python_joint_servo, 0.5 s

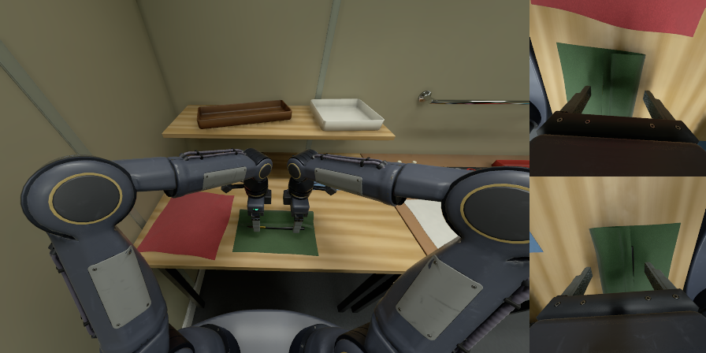R joints -16 22 11 102 -24 67 -51, 415 -103 43, 1 0 -100, -100 3 -1, 96. L joints -26 30 9 96 -23 68 -46, 419 24 43, 1 0 -100, 100 -3 1, 96. Torso joints 309. Base. Head 0 42. Camera 57 0 549, 74 0 -67, 0 -100 0
right.servo_j([-0.277, 0.377, 0.184, 1.786, -0.425, 1.164, -0.888])
right.gripper.move(0.096)
left.servo_j([-0.458, 0.521, 0.164, 1.667, -0.408, 1.186, -0.796])
left.gripper.move(0.096)
torso.move(0.309)
base.move(0.000, 0.000, 0.000)
head.move(-0.001, 0.735)

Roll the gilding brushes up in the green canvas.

right.servo_j([-0.264, 0.414, 0.173, 1.816, -0.439, 1.106, -0.881])
left.servo_j([-0.445, 0.555, 0.155, 1.698, -0.418, 1.128, -0.790])
head.move(-0.001, 0.736)
